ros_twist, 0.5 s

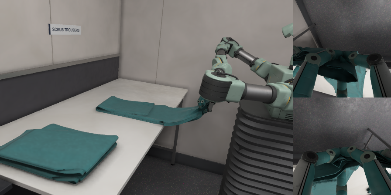R 395 -58 915, 14 25 -96, 27 92 28, 4, tips 0 -13 145, 9 -1 145, -8 3 145. L 395 49 914, 20 -28 -94, -36 87 -33, 4, tips 0 11 143, 10 -1 142, -7 -5 142. Base. Camera 361 1161 1299, 29 -91 -31, -94 -33 8

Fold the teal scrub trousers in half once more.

right_twist: {linear: {x: 0.035, y: 0.004, z: 0.072}, angular: {x: 0.00, y: -0.04, z: 0.00}}
right_gripper: {position: 0.038}
right_thumb: {thumb_x: 0.000, thumb_y: 0.000, thumb_z: 0.000}
right_index: {index_x: 0.000, index_y: 0.000, index_z: 0.000}
right_middle: {middle_x: 0.000, middle_y: 0.000, middle_z: 0.000}
left_twist: {linear: {x: 0.032, y: 0.006, z: 0.072}, angular: {x: 0.01, y: -0.05, z: 0.00}}
left_gripper: {position: 0.025}
left_thumb: {thumb_x: 0.000, thumb_y: 0.000, thumb_z: 0.000}
left_index: {index_x: 0.000, index_y: 0.000, index_z: 0.000}
left_middle: {middle_x: 0.000, middle_y: 0.000, middle_z: 0.000}
cmd_vel: {linear: {x: 0.000, y: 0.000}, angular: {z: 0.000}}
